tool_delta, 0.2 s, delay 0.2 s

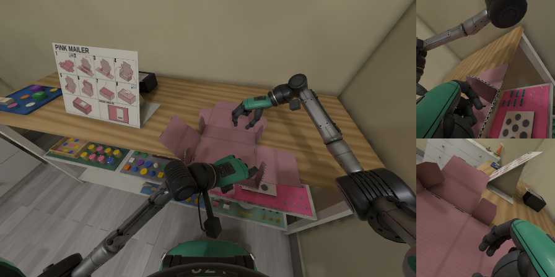R 139 385 415, -25 96 -9, -94 -22 25, 33, tips 15 25 124, 23 72 125, 6 72 125, -10 40 65, -21 39 59. L 97 412 180, 31 94 15, -86 34 -39, 28, tips 16 -17 107, 16 -77 108, 7 -44 74, -10 -41 66, -21 -39 59. Base. Head 0 41. Camera 439, 0 75 66, 100 0 0

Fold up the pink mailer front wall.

R445496516488507502504t500497501i500500500m500500500r500500501l500500501 L500501501500500500499t500501500i500500500m500500500l500500500 B500500500 E499500
